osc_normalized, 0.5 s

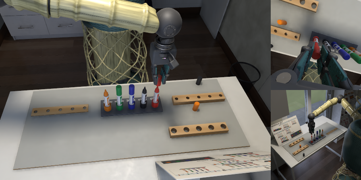R 662 11 200, -1 0 -100, -21 -98 0, 19. Camera 1170 -268 781, -61 22 -76, 32 95 2

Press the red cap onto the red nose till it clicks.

[-0.003, 0.004, -0.167, 0.000, 0.000, 0.000, 1.00]
